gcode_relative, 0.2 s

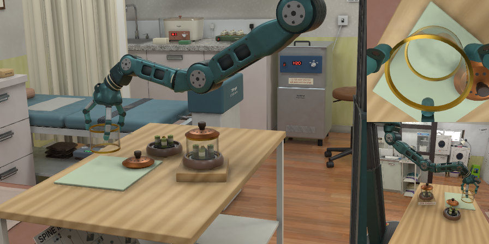R 710 -205 919, 18 -2 -98, -98 8 -19, 94, tips 0 -55 152, 48 28 152, -48 28 153. Base. Camera 86 1529 1385, 20 -95 -24, -98 -19 -4

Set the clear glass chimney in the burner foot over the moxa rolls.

G91 G1 X-24.7 Y-20.0 Z23.4 A0.3 B-0.7 C2.3 S79.5
